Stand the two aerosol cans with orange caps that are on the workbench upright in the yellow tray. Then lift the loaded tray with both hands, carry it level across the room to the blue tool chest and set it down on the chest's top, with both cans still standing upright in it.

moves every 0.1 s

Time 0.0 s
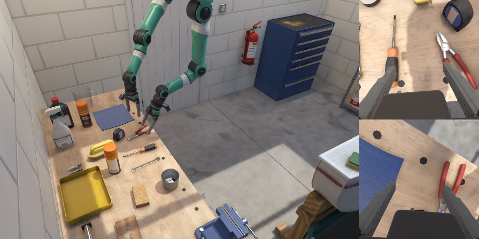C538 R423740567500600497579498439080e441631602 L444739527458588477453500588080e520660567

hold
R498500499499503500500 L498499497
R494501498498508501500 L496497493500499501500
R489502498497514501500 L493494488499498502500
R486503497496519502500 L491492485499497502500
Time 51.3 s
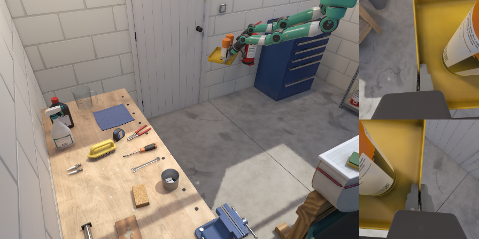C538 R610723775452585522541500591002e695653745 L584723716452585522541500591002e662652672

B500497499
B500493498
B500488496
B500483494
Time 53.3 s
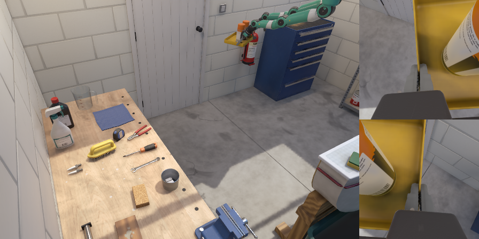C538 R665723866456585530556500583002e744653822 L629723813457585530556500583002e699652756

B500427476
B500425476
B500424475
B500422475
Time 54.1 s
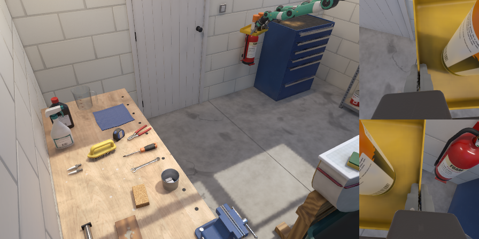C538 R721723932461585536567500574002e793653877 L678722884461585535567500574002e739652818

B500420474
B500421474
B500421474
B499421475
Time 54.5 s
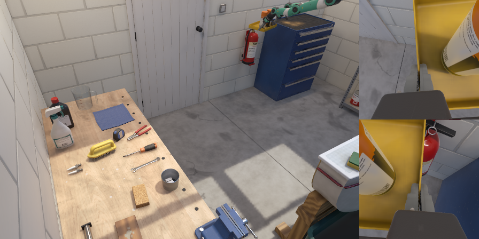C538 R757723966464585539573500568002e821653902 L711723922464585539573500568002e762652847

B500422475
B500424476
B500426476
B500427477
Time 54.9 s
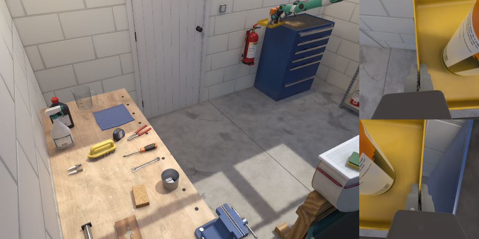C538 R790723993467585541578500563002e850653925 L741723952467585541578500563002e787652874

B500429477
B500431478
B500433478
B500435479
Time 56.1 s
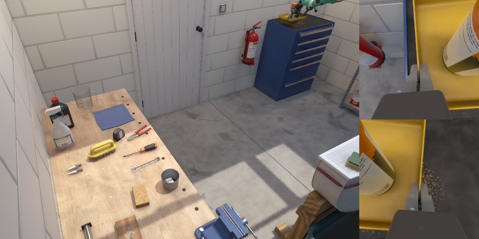C538 R871723999474585546587500550002e921653968 L816723999474585546587500550002e851652927

B501467489
B500471490
B500476492
B500480494
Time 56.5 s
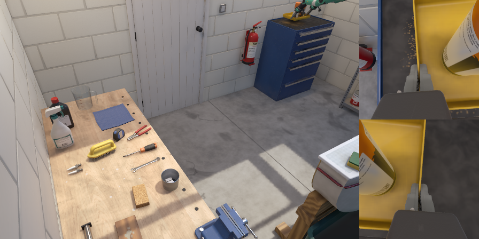C538 R884723999475585546588500548002e934653974 L828723999475585546588500548002e863652936

B500484495
B500488496
B500493498
hold
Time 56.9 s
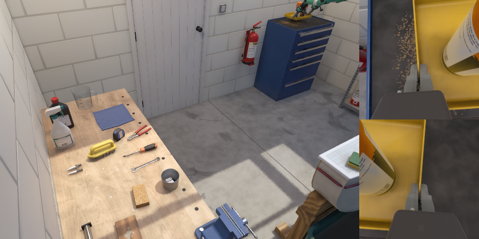C538 R890723999476585547588500547002e939653976 L833723999476585547588500547002e868652939

hold
hold
hold
R500500500500500500500 L500500500500500500500
R501504498 L501504498
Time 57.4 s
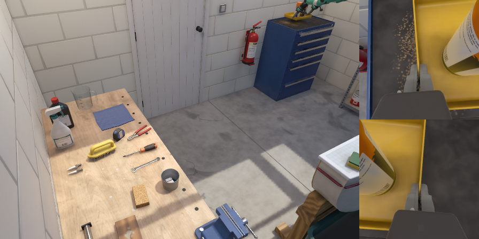C538 R890723999476585547588500547002e939653976 L833723999476585546588500547002e868652939

R502511496 L502511496
R504518493 L504518493
R505523492 L505523492
R506525490 L506526490
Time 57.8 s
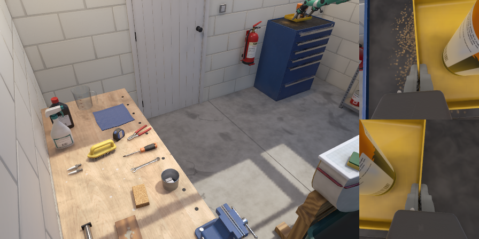C538 R891728999476585546589500547002e940656975 L834728999476585546588500547002e869656937

R505526490 L505526490
R505523490 L505523490
R504520491 L504520491
R504515494 L504514494
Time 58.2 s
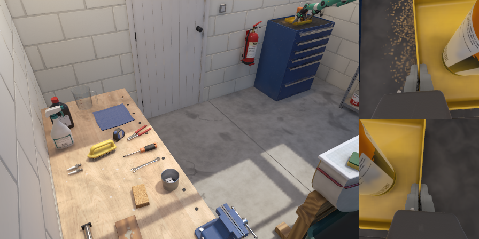C538 R893736999476585546589500546002e941661972 L836736999476585546588500547002e870660935

R503511495 L503511495
hold
hold
hold
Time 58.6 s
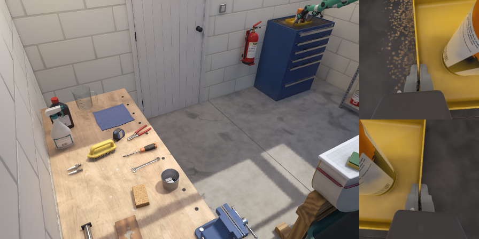C538 R894739999475585547589500547002e942663971 L837739999476585547588500547002e871663933

hold
R499501500500500500522 L500501500500500500522
hold
hold
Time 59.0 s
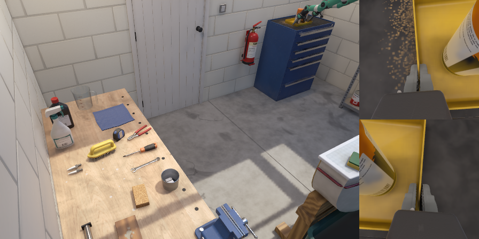C538 R893739999475585547589500546016e942663971 L837739999476585547589500547002e871663933

hold
hold
hold
hold
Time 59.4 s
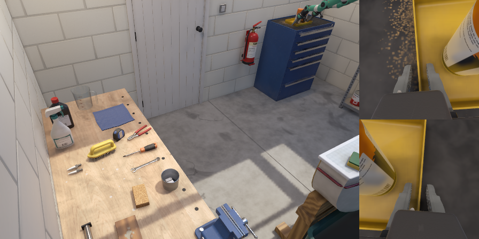C538 R893739999475585547589500546024e942663971 L837739999476585547589500547024e871663933

hold
R500498501 L499498501
R499488503503500501500 L498488503503500501500
R499475505506500503500 L496475504506500504500
R505463509512500506500 L490463501512500506500
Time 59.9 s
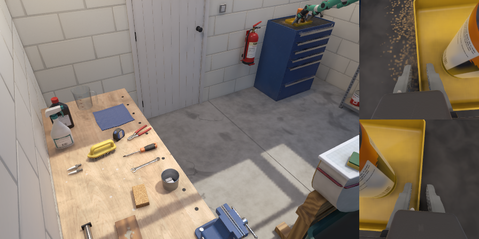C538 R893737999475584548589500547024e943666969 L837737999475584548588499547024e871666931

R514455512516500509500 L482455495516500509500
R527452516518500510500 L472452486518500510500
R536453517518500510524 L466453479518500510524
R538459516516500508500 L466459477516500509500
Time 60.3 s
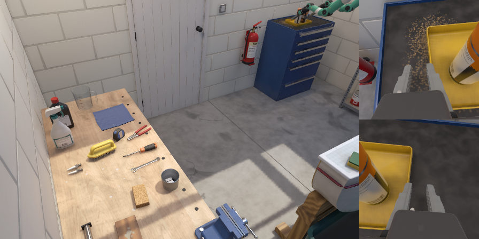C538 R900721999467570563588500547024e953679961 L829721999467570563589500546024e873678918

R533467513513500507500 L470467479513500507500
R522479509509500504500 L481479486508499505500
R511489505 L490489493
hold
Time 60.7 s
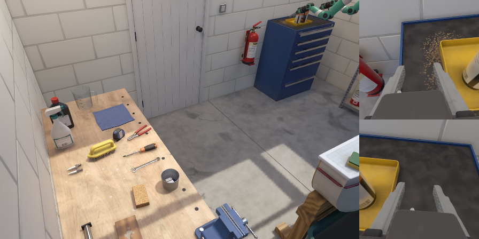C538 R908713999463561570588500547048e960683957 L822713999463561570589500547048e872683911

hold
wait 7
R499500500
hold
hold
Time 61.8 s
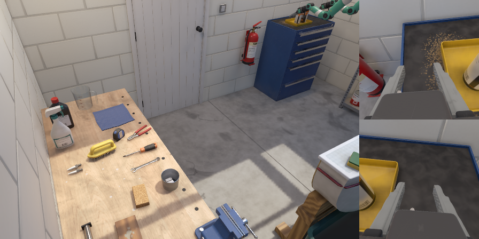C538 R909712999463560571588500547048e960683957 L821712999462560571588500547048e872683911

hold
hold
hold
hold
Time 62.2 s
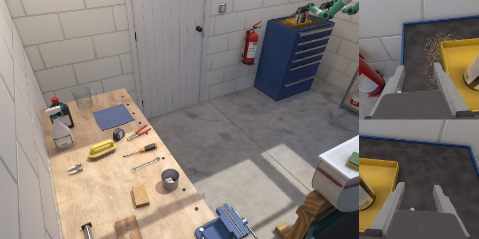C538 R908712999463560571588500547048e960683957 L821712999462560571588500547048e872683911

hold
hold
hold
hold
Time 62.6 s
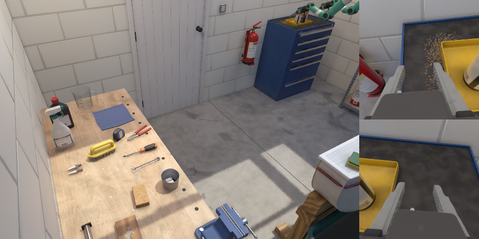C538 R908712999463560571588500547048e960683957 L821712999462560571588500547048e872683911

done
